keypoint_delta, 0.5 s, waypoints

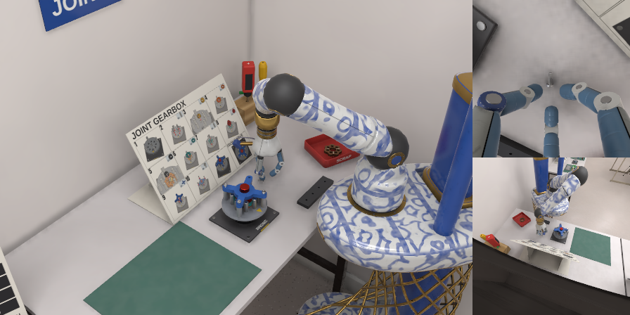R 88 1117 1337, 1 100 -1, 48 0 87, 25, tips 0 -20 147, 17 10 147, -17 10 147. Base. Camera 1148, 0 62 78, 100 0 0

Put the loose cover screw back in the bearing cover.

R501522496496500500505499505t500501500i499499500m501499500 B500500500
